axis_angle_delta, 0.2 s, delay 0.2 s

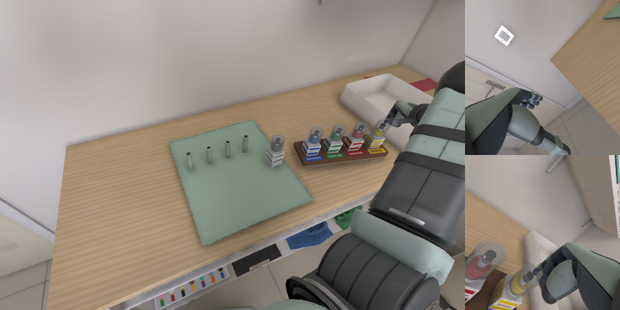R 307 -770 141, 29 -16 -94, 66 -68 32, 0, tips 18 37 67, 15 40 104, 5 37 62, -8 33 56. L 457 326 204, 0 0 -100, -100 0 0, 81, tips 13 10 103, 18 -89 104, 3 -89 105, -11 -90 102. Base. Head -33 48. Camera 118 -43 599, 56 -36 -75, -54 -84 0

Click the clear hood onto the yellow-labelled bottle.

right position: -0.5 0.3 -2.0; rotation: 0.75 0.64 -0.16 0.7; thumb: 0.0 0.0 0.0; index: 0.1 -0.3 -0.2; middle: 0.0 0.0 0.0; ring: 0.0 0.0 0.0
left position: 0.0 0.1 0.0
base: 0.0 0.0 0.0
